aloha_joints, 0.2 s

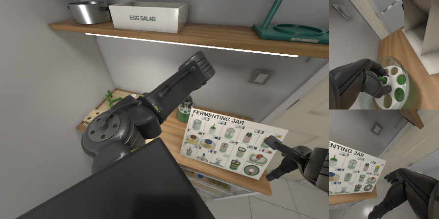R joints 135 22 -116 133 -101 68 -69, 402 -29 1217, 0 0 -100, 100 0 0, 81, tips 13 -10 103, 18 89 104, 3 90 105, -11 90 102, -24 88 86. L joints 99 13 138 80 -75 -64 -129, 511 434 974, -3 -5 -100, -89 47 1, 18, tips 12 -25 104, 20 -55 105, 5 -55 105, -8 -36 47, -19 -35 42. Torso joints 871. Base. Head 57 48. Camera 97 68 1539, 36 56 -75, 84 -54 0
[1.725, 0.220, 2.412, 1.395, -1.314, -1.121, -2.245, 0.22, 0.012, -0.025, 0.104, 0.020, -0.055, 0.105, 0.005, -0.055, 0.105, -0.008, -0.036, 0.047, -0.019, -0.035, 0.042, 2.351, 0.390, -2.033, 2.319, -1.765, 1.187, -1.204, 1.00, 0.013, -0.010, 0.103, 0.018, 0.089, 0.104, 0.003, 0.090, 0.105, -0.011, 0.090, 0.102, -0.024, 0.088, 0.086, 0.871, 0.000, 0.000, 0.000, 0.999, 0.838]

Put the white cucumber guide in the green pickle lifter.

[1.696, 0.228, 2.424, 1.374, -1.298, -1.115, -2.253, 0.04, 0.015, -0.045, 0.097, 0.018, -0.044, 0.101, 0.005, -0.047, 0.102, -0.008, -0.036, 0.046, -0.018, -0.035, 0.043, 2.350, 0.389, -2.033, 2.318, -1.765, 1.187, -1.204, 1.00, 0.013, -0.010, 0.103, 0.018, 0.089, 0.104, 0.003, 0.090, 0.105, -0.011, 0.090, 0.102, -0.024, 0.088, 0.086, 0.871, 0.000, 0.000, 0.000, 0.998, 0.838]
